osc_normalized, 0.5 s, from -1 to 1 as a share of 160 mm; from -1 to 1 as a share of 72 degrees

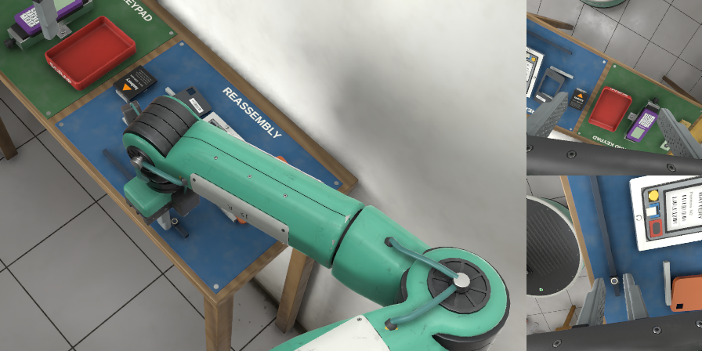R 465 -100 33, 0 0 -100, 95 -30 0, 22. L 532 176 232, 0 0 -100, 0 100 0, 110. Camera 122 -379 919, 46 19 -87, 48 -87 6

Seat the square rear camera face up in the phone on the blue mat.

[-0.003, 0.002, -0.068, 0.000, 0.000, 0.014, 0.59, 0.000, 0.000, 0.000, 0.000, 0.000, 0.000, -1.00]
